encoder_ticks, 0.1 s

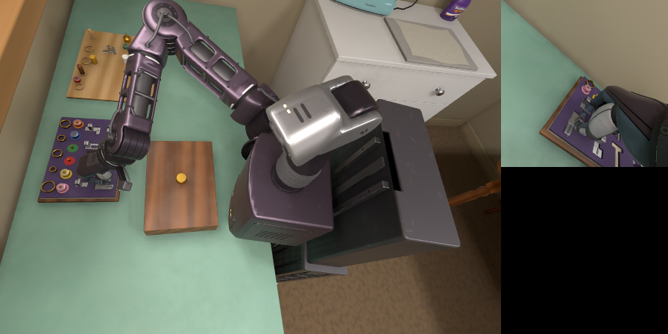R joints 107 32 -114 128 54 -70 98, 448 -30 838, -1 0 -100, 99 15 -1, 0, tips 13 30 104, 14 49 105, 5 37 60, -9 34 53, -18 33 48. Torso joints 524. Base. Camera 195 201 1490, -16 -47 -87, -97 -9 23
3269,2412,753,3503,2664,1252,3159,0,13,30,104,14,49,105,5,37,60,-9,34,53,-18,33,48,524,0,0,2048

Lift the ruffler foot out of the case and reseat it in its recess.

3266,2409,753,3497,2662,1254,3157,0,13,33,104,14,45,104,5,37,60,-9,34,53,-17,33,48,524,0,0,2048
